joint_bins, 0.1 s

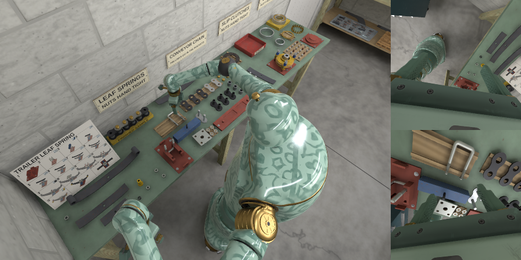R joints 82 50 -96 74 115 -93 49, 507 -375 178, -7 -1 -100, 7 -100 1, 84. L joints 122 69 -101 115 -117 125 -102, 381 336 428, 0 -1 -100, 97 -26 0, 110. Torso joints 433. Base. Camera 189 413 1268, 13 -51 -85, -97 -26 0

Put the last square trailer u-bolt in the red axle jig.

121 130 126 134 108 147 152 195 128 128 128 128 128 128 128 255 128 128 128 128
